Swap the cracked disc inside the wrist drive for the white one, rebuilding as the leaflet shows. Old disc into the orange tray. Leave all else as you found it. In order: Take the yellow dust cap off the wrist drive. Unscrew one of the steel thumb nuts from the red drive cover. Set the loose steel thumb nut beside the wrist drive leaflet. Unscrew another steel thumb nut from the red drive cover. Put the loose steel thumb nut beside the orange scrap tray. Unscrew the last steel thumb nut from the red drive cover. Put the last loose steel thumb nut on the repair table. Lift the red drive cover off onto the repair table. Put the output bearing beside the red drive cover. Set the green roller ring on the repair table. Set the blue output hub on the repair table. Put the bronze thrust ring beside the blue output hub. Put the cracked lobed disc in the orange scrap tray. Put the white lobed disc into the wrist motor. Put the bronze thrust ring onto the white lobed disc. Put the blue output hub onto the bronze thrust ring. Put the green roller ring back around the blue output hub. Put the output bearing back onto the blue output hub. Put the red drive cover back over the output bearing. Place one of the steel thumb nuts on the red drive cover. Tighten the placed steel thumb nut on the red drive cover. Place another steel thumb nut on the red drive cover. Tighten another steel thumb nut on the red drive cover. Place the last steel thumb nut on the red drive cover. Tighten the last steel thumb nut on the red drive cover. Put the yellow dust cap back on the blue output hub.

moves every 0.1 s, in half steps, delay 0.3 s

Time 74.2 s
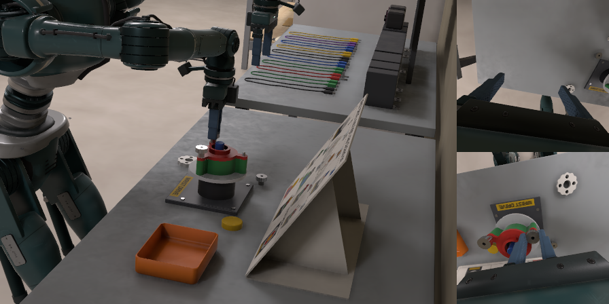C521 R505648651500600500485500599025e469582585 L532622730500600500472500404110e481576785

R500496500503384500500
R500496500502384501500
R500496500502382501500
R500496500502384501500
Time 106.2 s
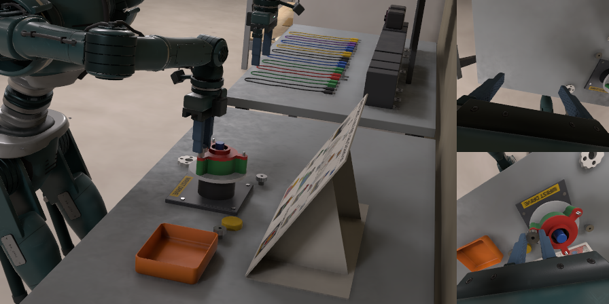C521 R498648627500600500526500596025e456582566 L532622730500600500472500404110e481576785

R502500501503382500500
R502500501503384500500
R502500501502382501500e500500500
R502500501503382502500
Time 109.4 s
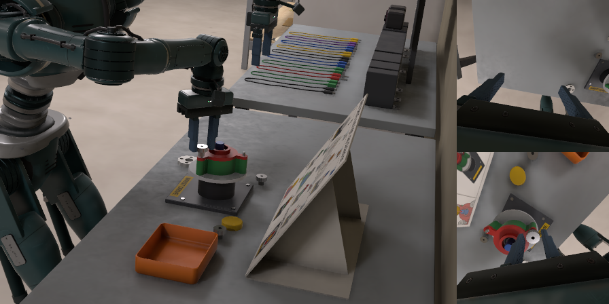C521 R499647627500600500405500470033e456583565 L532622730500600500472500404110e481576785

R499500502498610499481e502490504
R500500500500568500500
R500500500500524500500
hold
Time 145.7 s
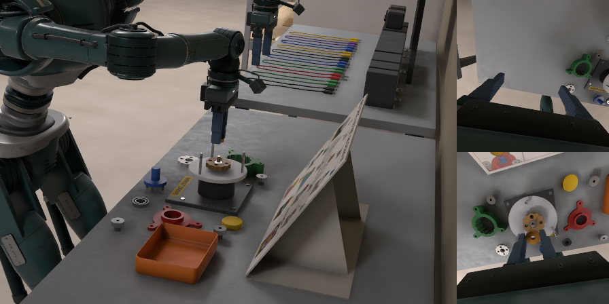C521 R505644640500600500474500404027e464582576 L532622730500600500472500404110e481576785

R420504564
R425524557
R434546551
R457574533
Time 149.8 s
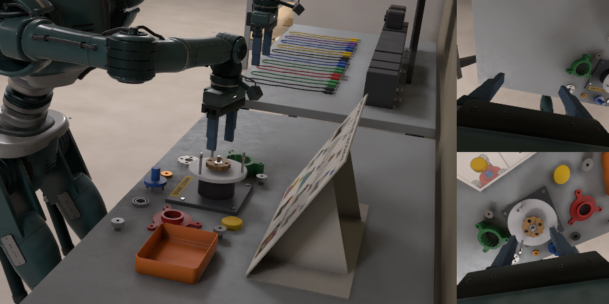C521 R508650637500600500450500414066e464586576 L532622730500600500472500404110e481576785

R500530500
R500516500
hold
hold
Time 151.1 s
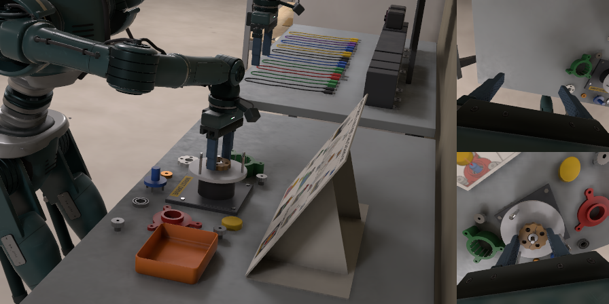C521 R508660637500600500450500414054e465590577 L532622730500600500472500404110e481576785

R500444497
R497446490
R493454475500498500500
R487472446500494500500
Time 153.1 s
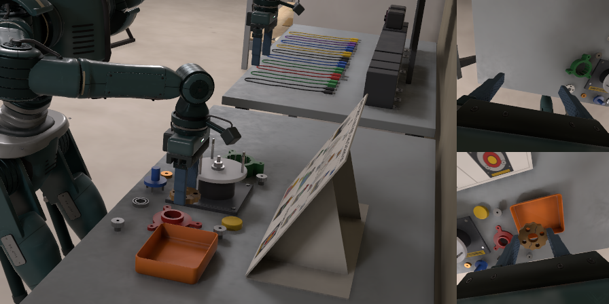C521 R492652563499600500474500404054e420589543 L532622730500600500472500404110e481576785

hold
hold
hold
R500514497
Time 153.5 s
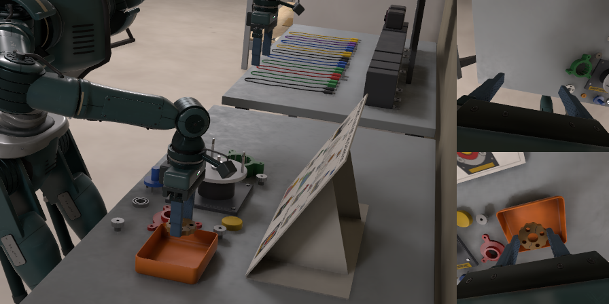C521 R492663562500600500474500404054e421591543 L532622730500600500472500404110e481576785

R498532496e500502500
R496546495
R498550496
R498546499
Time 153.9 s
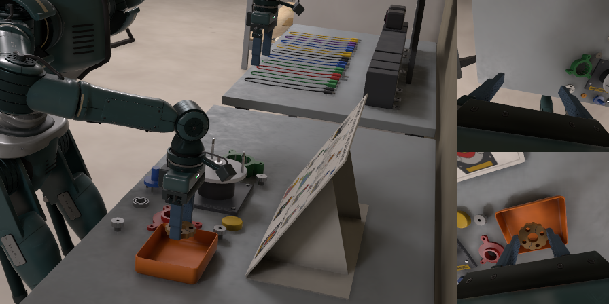C521 R491666562500600500474500404054e421592543 L532622730500600500472500404110e481576785

R500536500
R500526500
R500518500
hold
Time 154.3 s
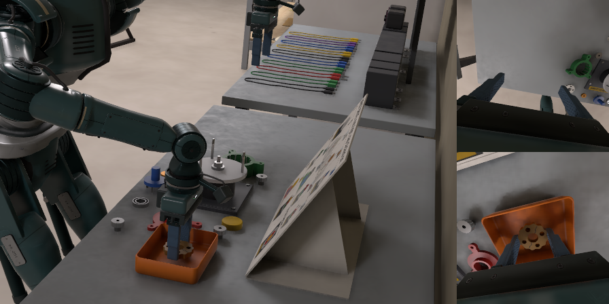C521 R491676561499600500474500404054e422595544 L532622730500600500472500404110e481576785

R500502500500500500514
R500502500500500500512
hold
hold
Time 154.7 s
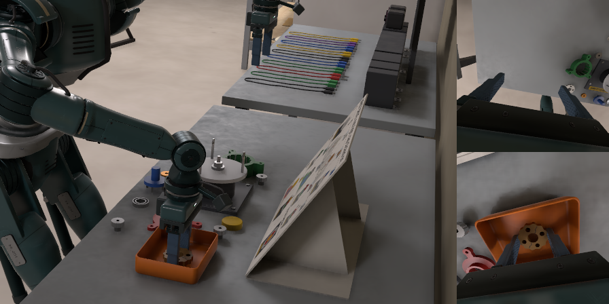C521 R491678561500600500474500404057e423596544 L532622730500600500472500404110e481576785

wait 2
R498480499
R498456499
R499430502
R500412503
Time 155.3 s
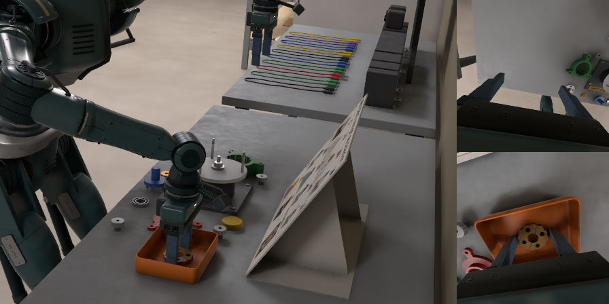C521 R491678561499600500474500403066e422595544 L532622730500600500472500404110e481576785

R499402504
R499400512
R499412536500498500500e502468501
R500432566500494500500e514468505
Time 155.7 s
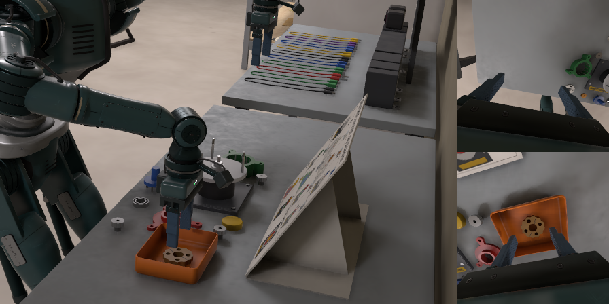C521 R491661561500600500474500404066e419590543 L532622730500600500472500404110e481576785

R501462589500494500500
R501486599499494502500
R500498603500492503500
R499502605502492501500
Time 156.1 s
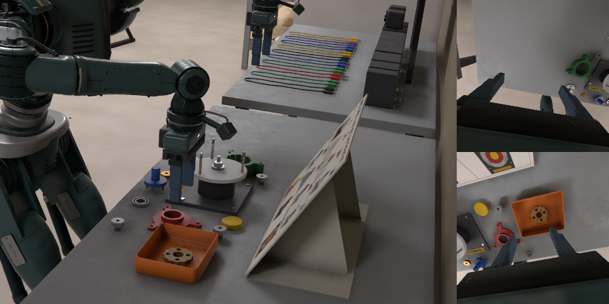C521 R491644572501600500476500403066e422584544 L532622730500600500472500404110e481576785

R499502605500494500500
R501500606500494500500
R502500604501494498500e564492538
R499500605501492498500e567490547
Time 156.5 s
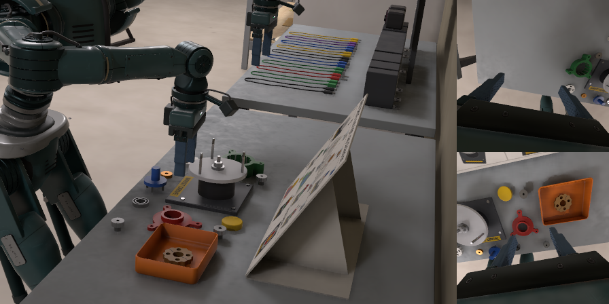C521 R491643595500600500481500402066e434583549 L532622730500600500472500404110e481576785

R500500603500492500500e568490553
R500500603502494501500e568496560
R501498606502494501500
R501500606500494500500
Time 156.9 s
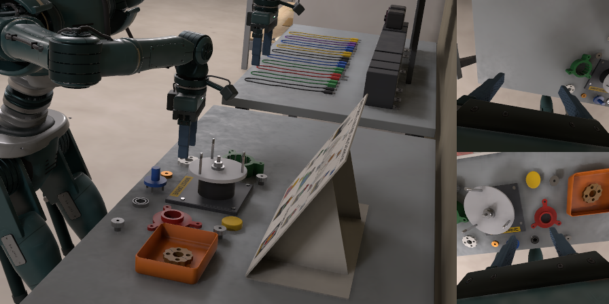C521 R491643618500600499486499401066e449582559 L532622730500600500472500404110e481576785

R502500604501492498500
R500500603501492498500
R500500603500494500500
R501500606500494500500
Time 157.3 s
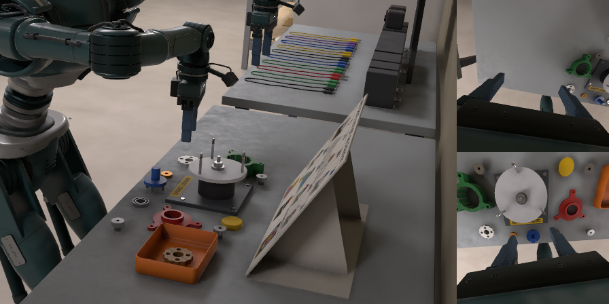C521 R491643642500600499491499400066e463581575 L532622730500600500472500404110e481576785

R501504606501492498500
R499512602503490500500
R500538586
R501566567500498500500
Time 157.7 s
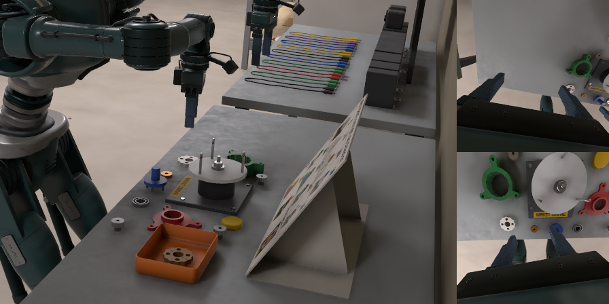C521 R491643665500600499496499400066e473582595 L532622730500600500472500404110e481576785

R501586537
R501592513
R501578498
R501556498
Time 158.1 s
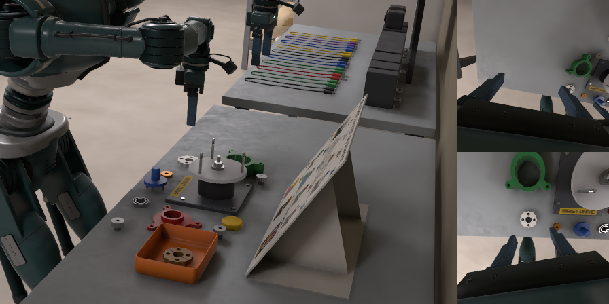C521 R491653682500600499500499400066e476589610 L532622730500600500472500404110e481576785

R500528500
R500510500
hold
hold
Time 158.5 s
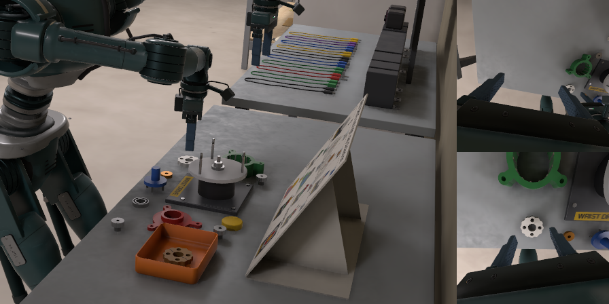C521 R491668683500600500500500400066e476596611 L532622730500600500472500404110e481576785

R500512500
R500528500
R502534501
R500534503
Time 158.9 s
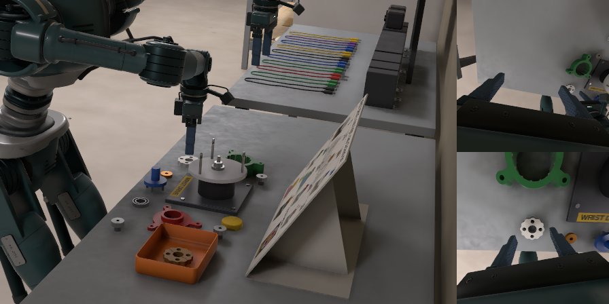C521 R491669683500600500500500400066e476597611 L532622730500600500472500404110e481576785

R499528502
R500522500
R501512498
hold
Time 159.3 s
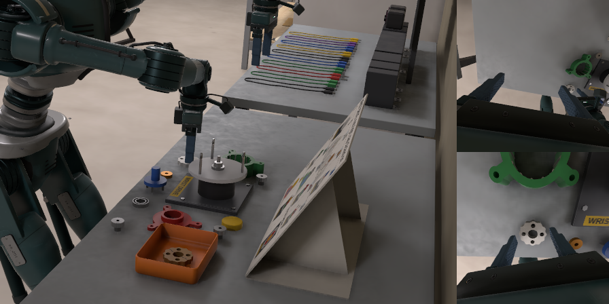C521 R491676683500600500500500400066e475601612 L532622730500600500472500404110e481576785

hold
R500500500500500500479
hold
hold
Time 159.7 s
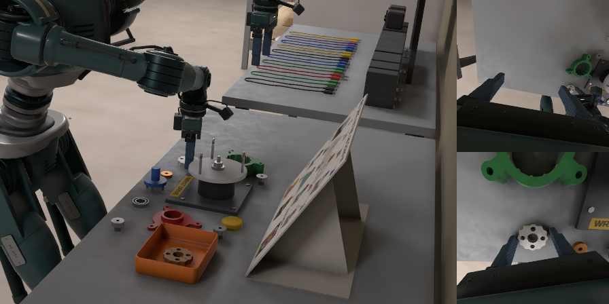C521 R491679683500600500500500400066e475602612 L532622730500600500472500404110e481576785

hold
hold
hold
R499480502
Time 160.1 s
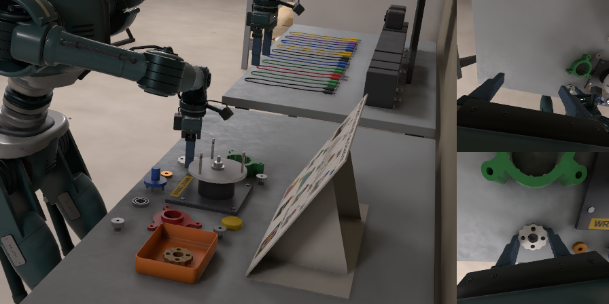C521 R491679683500600500500500400054e475602613 L532622730500600500472500404110e481576785

R499456502
R500428500
R501408498
R501398496
R503398490
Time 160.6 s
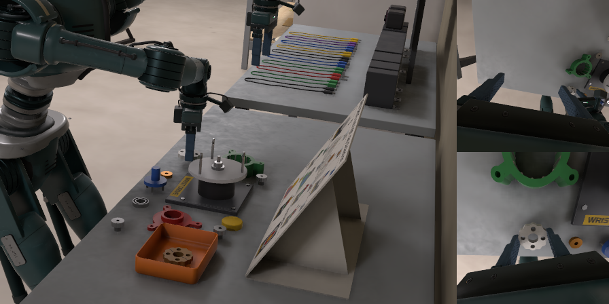C521 R491670683500600500500500400054e476597611 L532622730500600500472500404110e481576785

R513412465
R524434439
R533466416
R537492403
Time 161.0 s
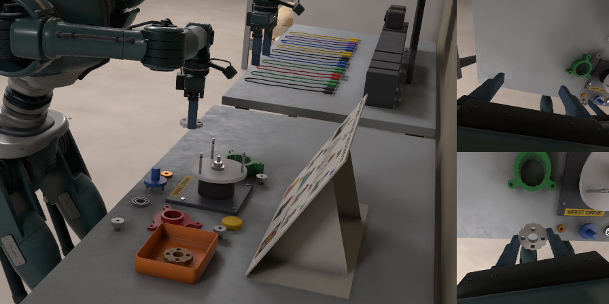C521 R492648680500600500500500400054e475585606 L532622730500600500472500404110e481576785

R537504399500500500500
R536506401e472498429
R538508402e470498435
R536506411
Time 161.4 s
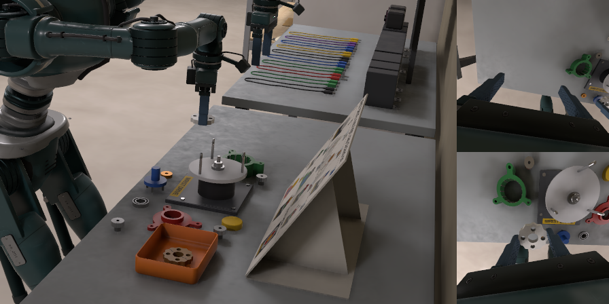C521 R500644660500600500500500400054e471583590 L532622730500600500472500404110e481576785

R529506428
R520504448
R510502473
hold
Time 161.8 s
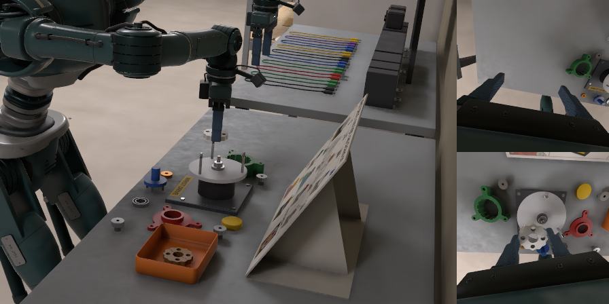C521 R507645640500600500500500400054e465584578 L532622730500600500472500404110e481576785

hold
hold
hold
R500518500
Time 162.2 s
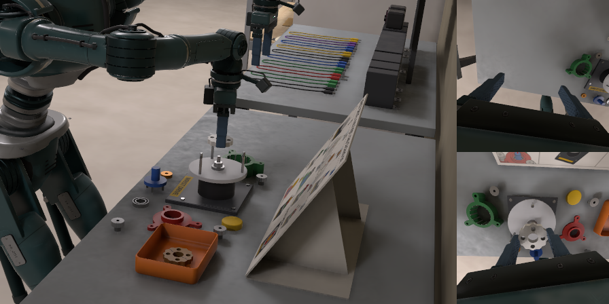C521 R509646637500600500500500400054e464584576 L532622730500600500472500404110e481576785

R502536501
R500544503
R500542500500502500500
R500536500
R500526500
